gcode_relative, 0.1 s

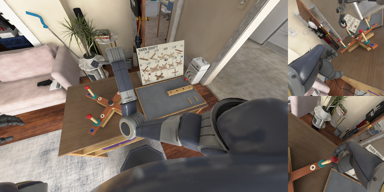R 598 -14 221, -1 0 -100, 100 -1 -1, 18, tips 15 28 124, 24 61 125, 6 62 125, -11 43 56, -22 41 51. L 382 473 244, 26 -31 -91, -58 70 -41, 56, tips 15 -11 125, 21 -82 126, 4 -82 125, -13 -83 122, -27 -84 109. Base. Head -19 56. Camera 100 -20 670, 53 -18 -83, -32 -95 0

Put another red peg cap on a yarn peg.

T1 G91 G1 X0.5 Y0.2 Z-5.2 A0.0 B0.0 C0.0 S3.4
